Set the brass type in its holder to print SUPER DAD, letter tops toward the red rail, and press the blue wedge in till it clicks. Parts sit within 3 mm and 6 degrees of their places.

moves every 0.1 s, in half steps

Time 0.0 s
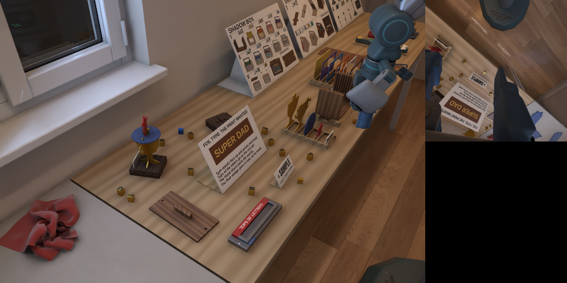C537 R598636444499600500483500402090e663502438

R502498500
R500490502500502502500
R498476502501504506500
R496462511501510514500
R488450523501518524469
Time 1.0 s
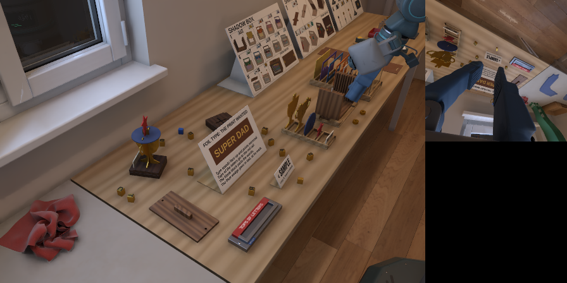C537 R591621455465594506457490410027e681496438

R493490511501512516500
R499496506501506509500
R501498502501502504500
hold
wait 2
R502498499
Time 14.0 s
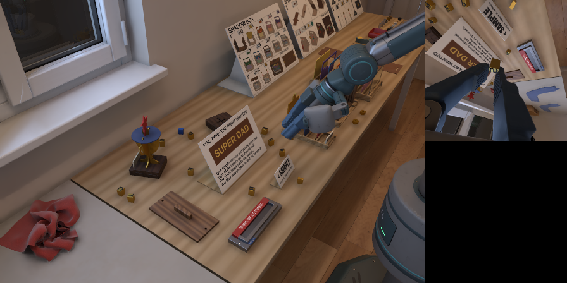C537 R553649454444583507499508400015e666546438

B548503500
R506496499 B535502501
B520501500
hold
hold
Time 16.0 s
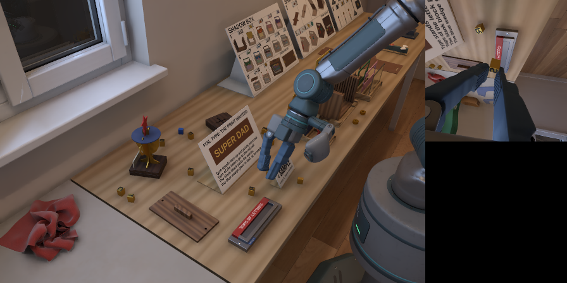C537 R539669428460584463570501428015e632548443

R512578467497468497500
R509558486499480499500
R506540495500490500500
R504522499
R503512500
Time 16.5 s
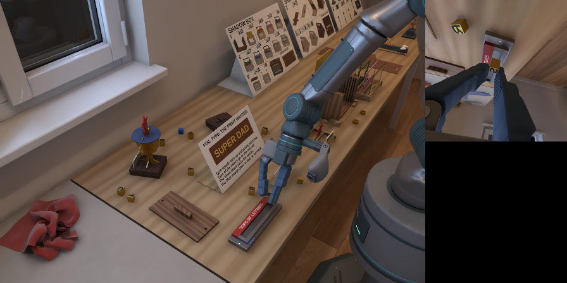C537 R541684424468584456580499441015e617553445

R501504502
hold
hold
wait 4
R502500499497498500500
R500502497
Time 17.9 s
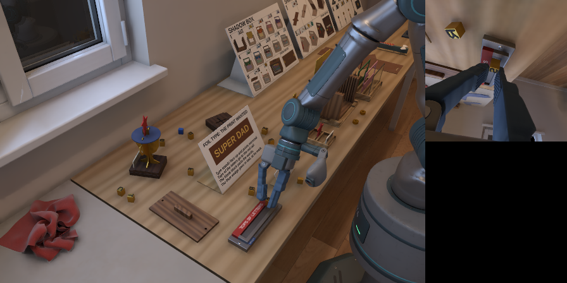C537 R540687424469584455581499441015e612554445

R502500499
R503498497
R504500499
R504502502
R503504503499500498500
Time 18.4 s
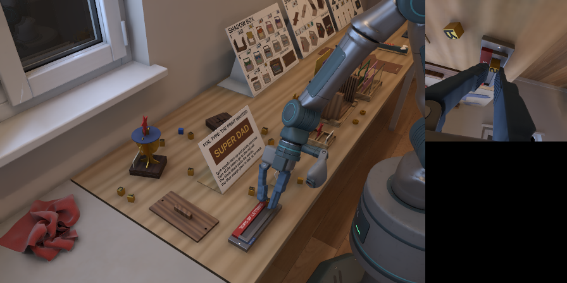C537 R541688424469584455581499441015e612554445

R504502505
R505500503
R504502502
R503504500
hold
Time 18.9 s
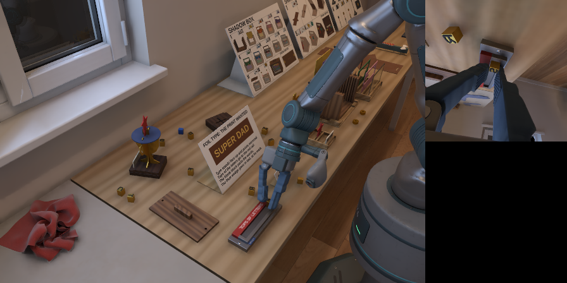C537 R541689424469584454581498441015e611555446

hold
R502502499500500500514
R502502499500500500512
hold
hold
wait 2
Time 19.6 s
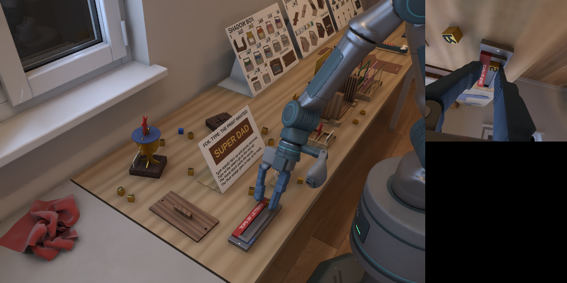C537 R541689424469583454581498441028e611555446

R504486499
R503470497
R493452498503510500500
R477444504506520498500
R450442510507528496500
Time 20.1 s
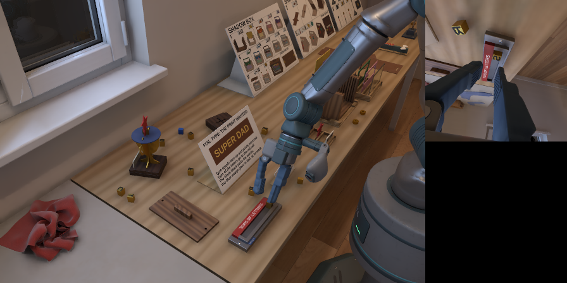C537 R539681424467585458577498436028e619552444

R426448515506532495500
R406458517506536497500
R394466520505538497500
R387472520504540498500
R380476521503540499500
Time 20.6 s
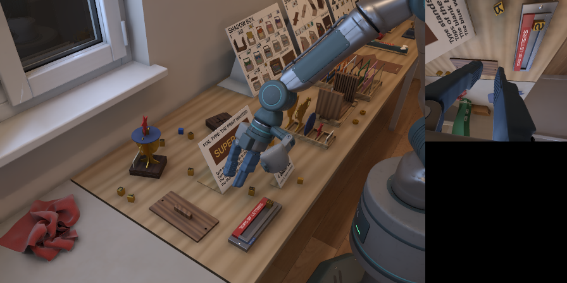C537 R518672428461588472556499417028e614554442

R374480518502540501500
R371486517501540503500
R370490515500538504500
R370494515500538506500
R370498514500538508500
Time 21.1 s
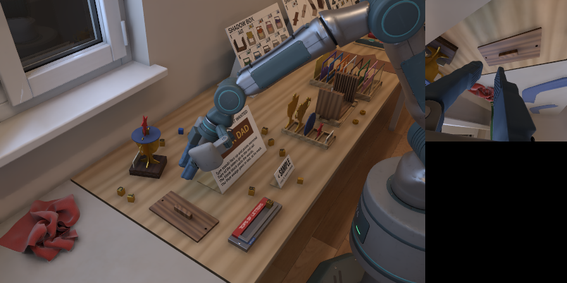C537 R485668433454588488525500403028e594564440

R370502514500538510500
R371506514501538510500
R372510516499540512500
R378516518500540512500
R387522519503538512500
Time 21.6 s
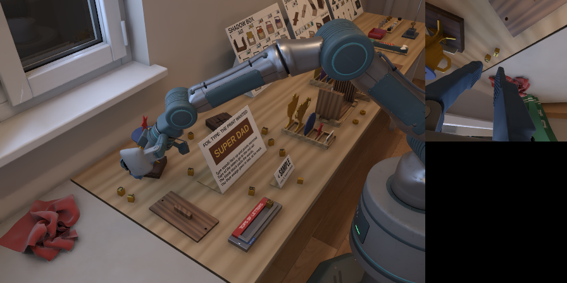C537 R448670437447584507487500401028e572584436

R404528520503536510500
R423532521502534510500
R446540524502532508500
R468546523502528508500
R490542517502520506500
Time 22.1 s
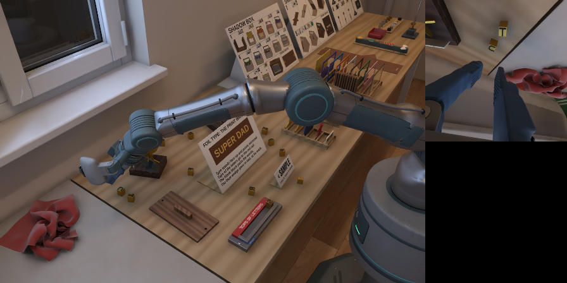C537 R429680443447581524458500409028e558610433

R502530510502510505500
R505518506502504504500
R504512504
R504506503
hold
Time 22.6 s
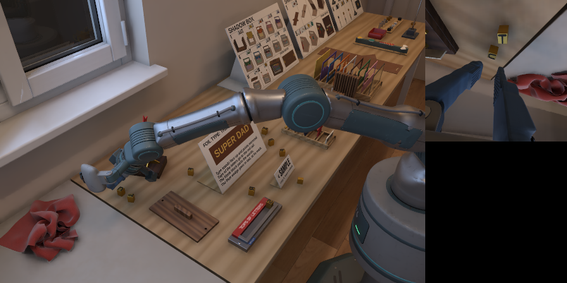C537 R429685444446580528454500411028e557612432

hold
hold
R503496501
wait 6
R504496503
hold
R504496503
hold
hold
R507504505
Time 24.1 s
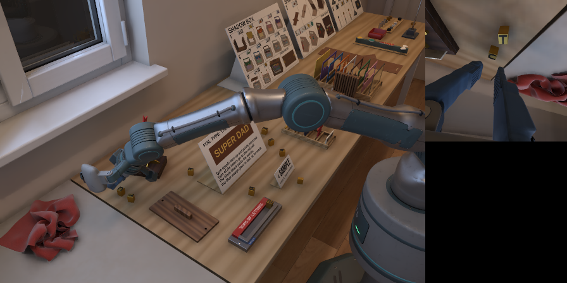C537 R429685444446580528454500411028e557612433

R512512510499498498500
R509520509
R504522504
R503522501
R504518503
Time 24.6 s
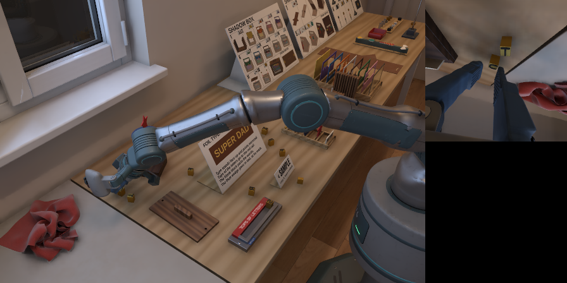C537 R430691445447580527455500411028e557612433

R504512505
R505506506
R505500506
hold
hold
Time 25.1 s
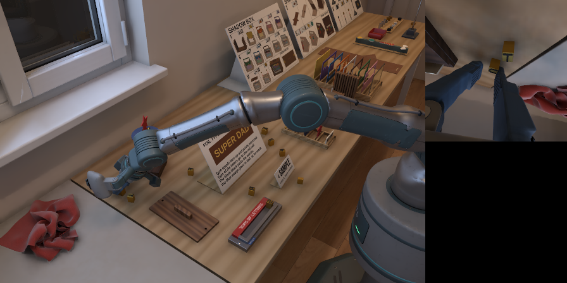C537 R431693446447580527455500411028e556613434

R503496501498500501472
hold
hold
hold
hold
hold
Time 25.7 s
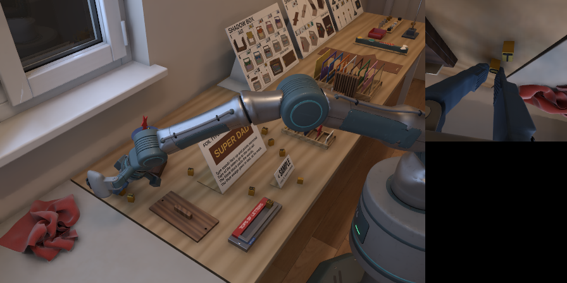C537 R431693446447580527455499411016e556612434

R503480501
R507462501501502502500
R522440500503518501500
R546432496503534501500
R579436489504548502500
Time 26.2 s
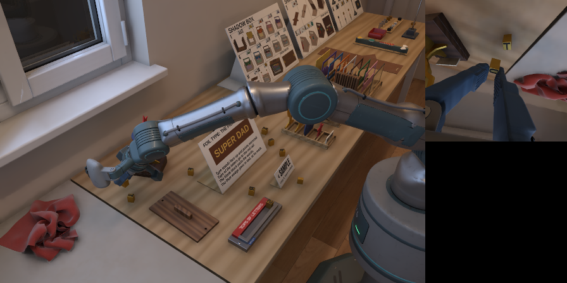C537 R437682446451579535441500419016e559606432

R609442488506556501500
R628454484504558499500
R635464484500558497500
R638474481498558496500
R640478480496556495500
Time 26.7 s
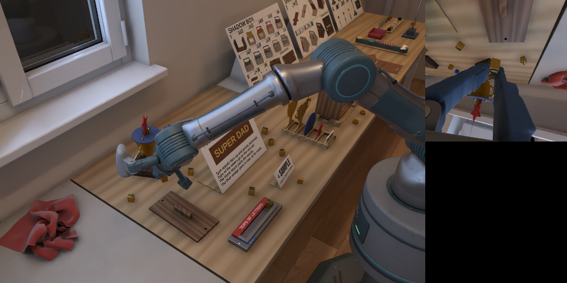C537 R469672441474579555410500457016e572587424

R639484478496556495500
R640488478495556496500
R641492478495556496500
R642496477497556497500
R642502476496556498500
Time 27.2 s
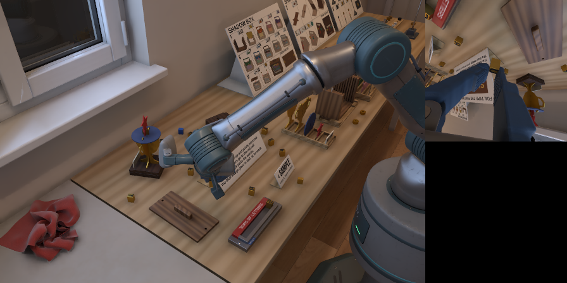C537 R504671434502582557400499504016e583575421

R638506475498556498500
R636512476500558500500
R628518477504558499500
R606526483505554496500
R577530486505546496500
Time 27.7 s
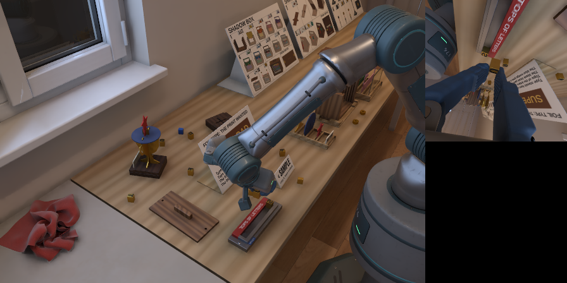C537 R534676429528581552413499549016e591569420

R546532492504532495500
R522528497501518497500
R507520500
R503512500
R503504500500500500500
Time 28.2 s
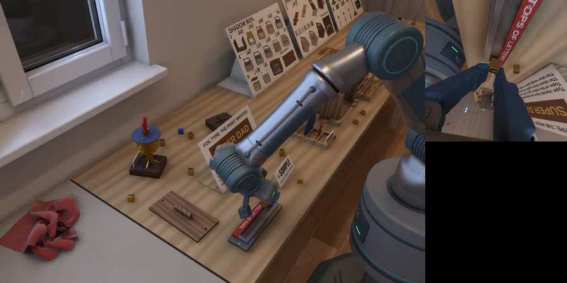C537 R538682428535580549419500559016e587572419

hold
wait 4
R503506500500500503500
R504516499501502504500
R504520499501502504500
R503518500
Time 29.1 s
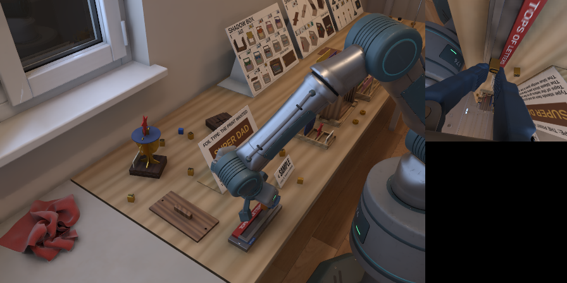C537 R539685428534580549420498560016e586573418

R503512500
R503508500
hold
R503500500
hold
R503500500
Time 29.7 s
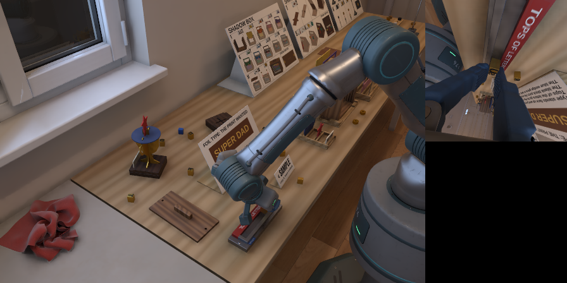C537 R539688427534580549420498560016e586574418

R503504500
R501510501
hold
hold
hold
R503500503500500500514
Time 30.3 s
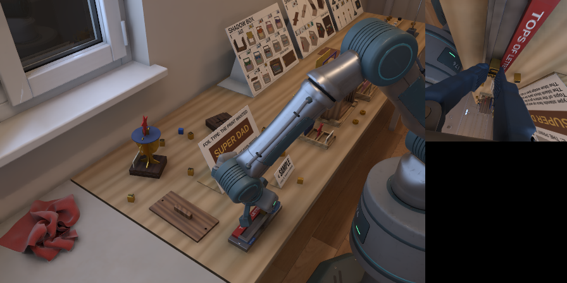C537 R539689427534580549420498560016e585575418

R503500503500500500512
hold
hold
hold
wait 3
R498486504
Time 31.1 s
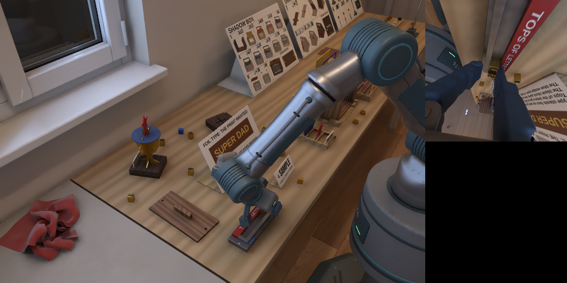C537 R539689427534580549420498560028e585575418

R498468507
R503446516
R511434530500498500500
R520434559497490500500
R528442587496482501500
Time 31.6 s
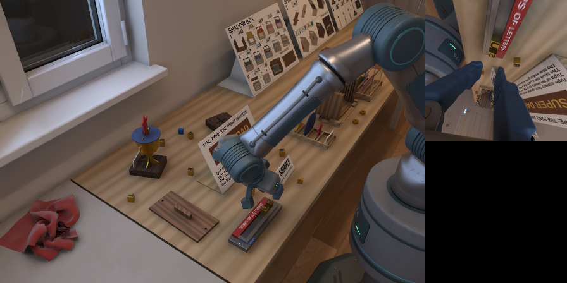C537 R540677434533581549418498558028e592567423

R534456609493468501500
R534470616491456501500
R534482619494448501500
R534492621496446502500
R532502622500446500500
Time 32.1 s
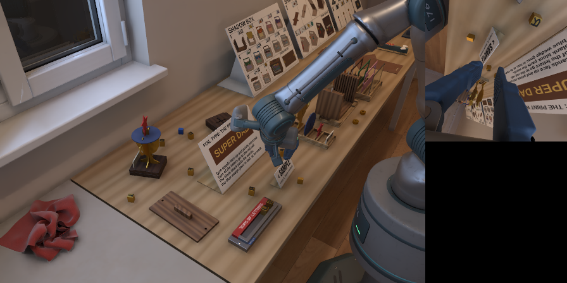C537 R548670460515584552404500528028e612554436

R533510620502448500500
R532522613502456500500
R530532601504466500500
R523544577502480500500
R516548550
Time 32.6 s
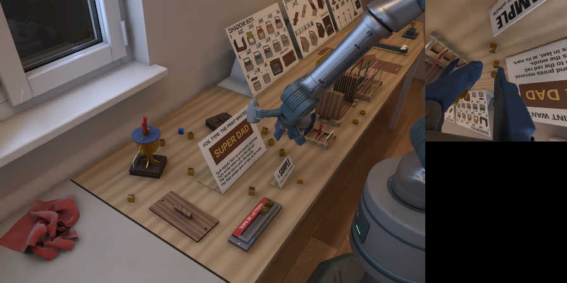C537 R556677491494584555401500489028e620551445

R509542525
R505532509
R502520500
R502512498
hold
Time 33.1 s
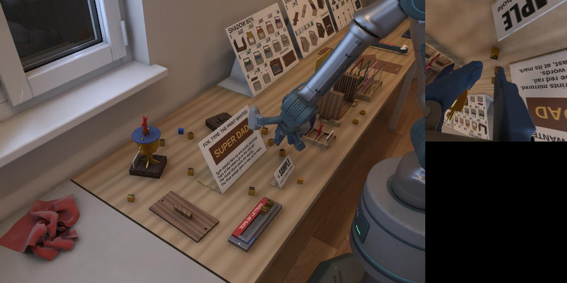C537 R557685494494583555401500489028e614554448

R502500500
hold
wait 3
R500498498
hold
R500498498
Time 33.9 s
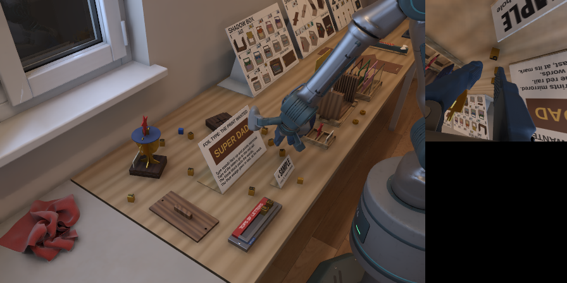C537 R557686494494583555401500489028e614554448

hold
hold
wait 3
R504508501502498500500
R504518502502496500500
R504524502
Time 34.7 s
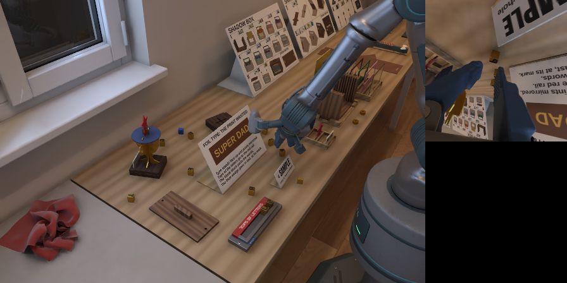C537 R557688494493583556401500487028e612555448

R502524500
R502522498
R502520498
R506512501
R508506501
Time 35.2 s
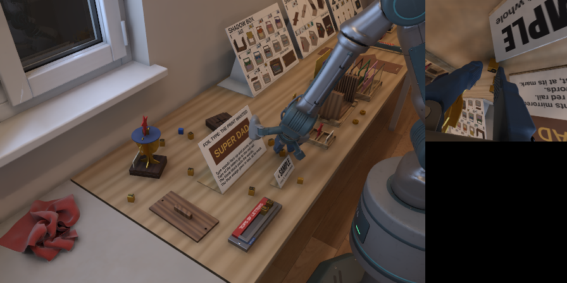C537 R557694495493583556401500487028e607557449

hold
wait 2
R502498500500500500472
hold
hold
R502498498
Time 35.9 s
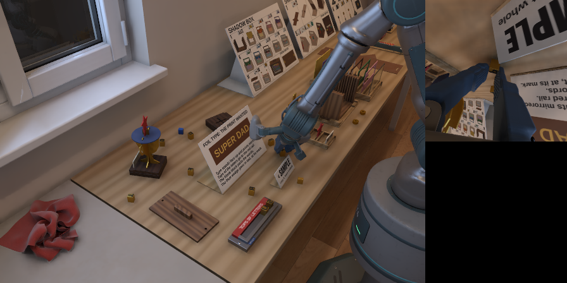C537 R558694495493583556401500487016e607557449

hold
hold
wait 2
R502482500
R501462496500500502500
R495442481499498504500
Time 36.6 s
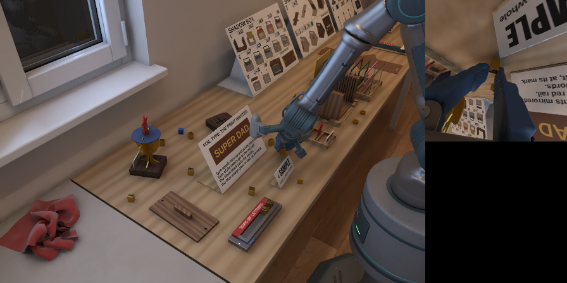C537 R558691494493583555401500487016e610555448

R487432462499500506500
R475434435499508506500
R467446411498520504500
R463460391494532500500
R462470381492544496500
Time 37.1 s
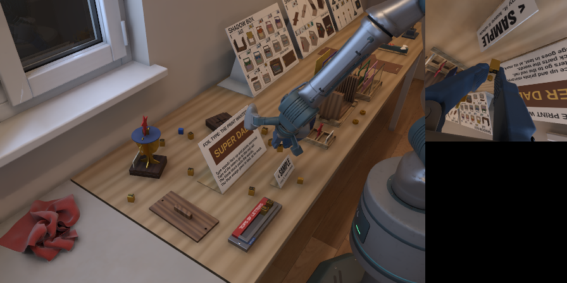C537 R551676476496584555400496499016e618552440

R462478377495550494500
R462486374497554494500
R463494373501554494500
R464500375502552493500
R463508377502548493500
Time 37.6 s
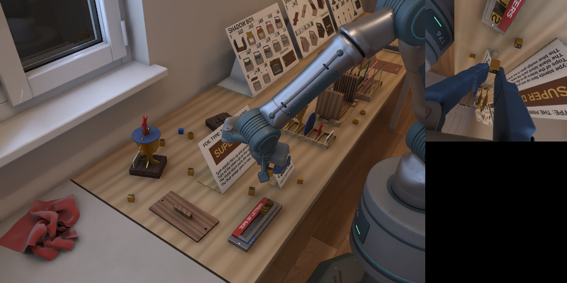C537 R542673444524584549410500544016e600561428

R464516384502540495500
R469526405504524498500
R476532430504510502500
R486534461
R495530486500500503500
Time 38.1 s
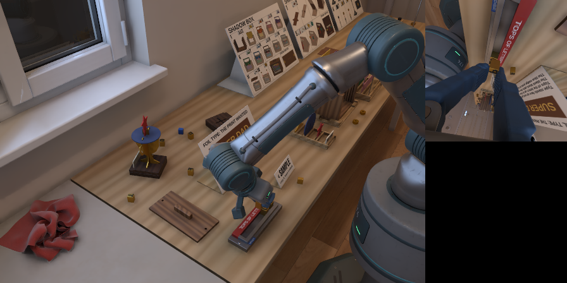C537 R534679421534582545420500560016e587573417

R502522499
R501514502
hold
R501500502
hold
hold
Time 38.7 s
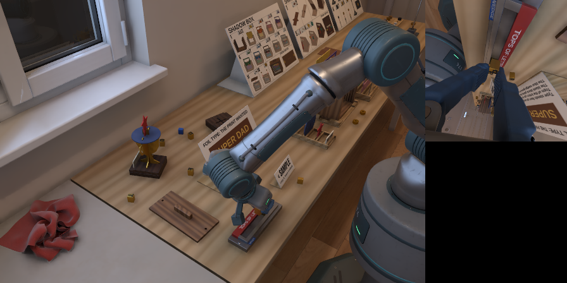C537 R534683421534583545420500560016e585574417

hold
hold
R502498503
hold
hold
R501496502
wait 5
R506506501501500504500
R506514501502500506500
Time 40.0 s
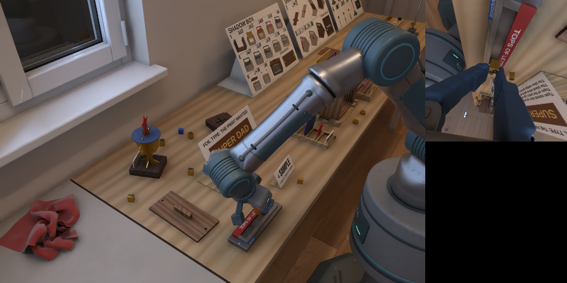C537 R534684421533583545420499560016e586574417

R506518501
R503518500
R503514503
R504508502
hold
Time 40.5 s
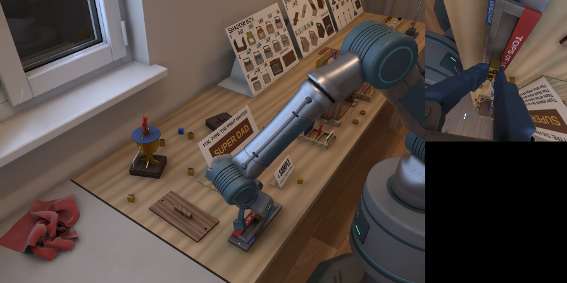C537 R535688421532583546420498560016e585575416

hold
R503498500
R503500500
R503504500
R501508502
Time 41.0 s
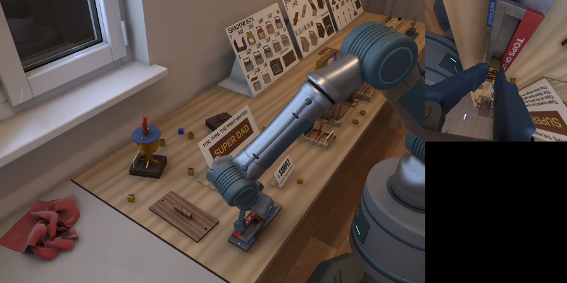C537 R535689421531583546420497560016e584575416

hold
hold
R501500502498500501514
R501500502498500501512
hold
R501500502500500500500
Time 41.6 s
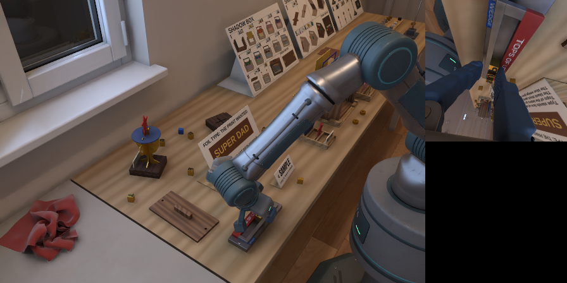C537 R535689421531583546420497560028e584576416

hold
hold
R500484503
R498464507
R501440520499500498500
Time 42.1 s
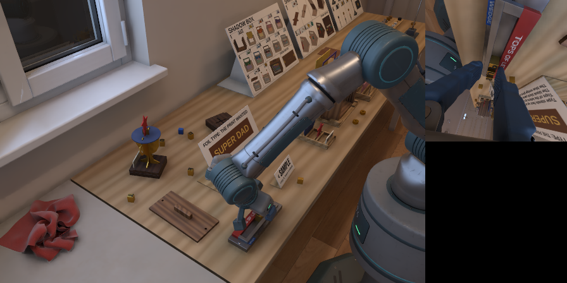C537 R534686422531583546420497560028e585575416

R510428539497500497500
R516430572496490495500
R523438602495478497500
R524452623496458501500
R524464630498442504500
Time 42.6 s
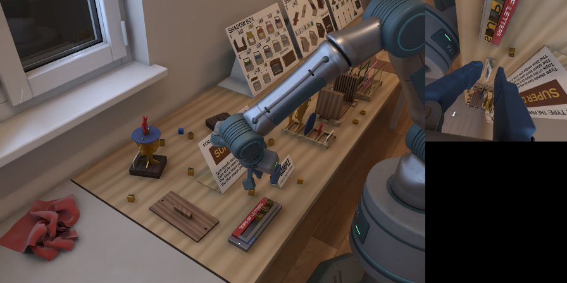C537 R537672438528584546414501551028e598562428

R522478632500432504500
R521486633500428504500
R519496633499426504500
R521502632501426506500
R519512630504430506500
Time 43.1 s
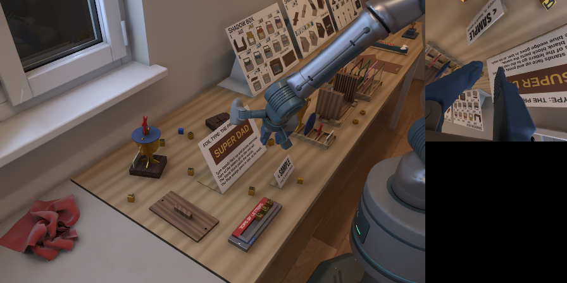C537 R543668473494585552400498492028e621551441

R522520627505436507500
R522534616506452501500
R521546604505472497500
R516554575504488495500
R510552544
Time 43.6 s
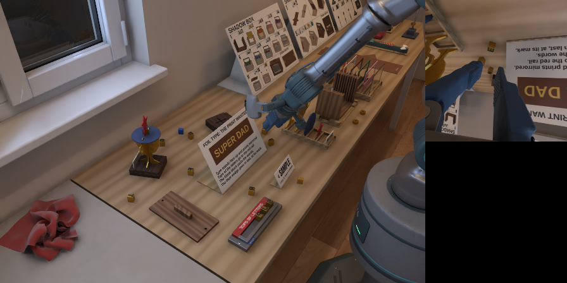C537 R548678505472583548413499451028e622551452

R505538516
R503526504
R503514499
R503508499
R503502499
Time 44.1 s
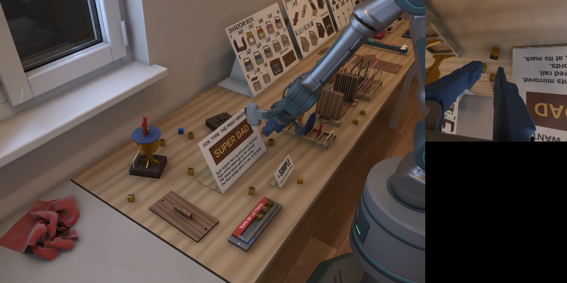C537 R549685507472583548413499451028e616554455

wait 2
R501498498
hold
R499498497
R500498496
hold
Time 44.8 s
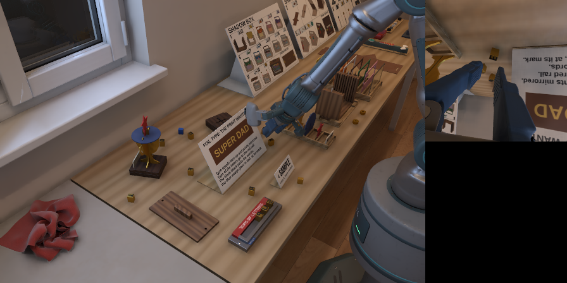C537 R548686507472583548413499451028e616554455

hold
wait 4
R501508503501498498500
R502516505501496498500
R503524504
R503524499
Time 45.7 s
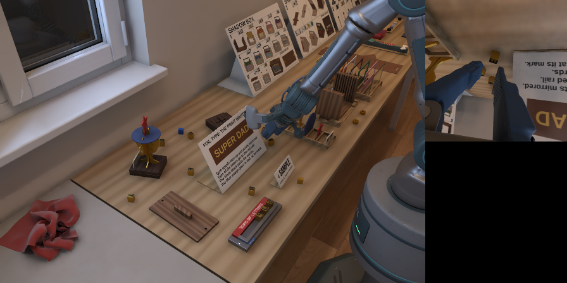C537 R548688508472583548414500450028e613555456

R503524499
R503520499
R506512501
R508504502
hold
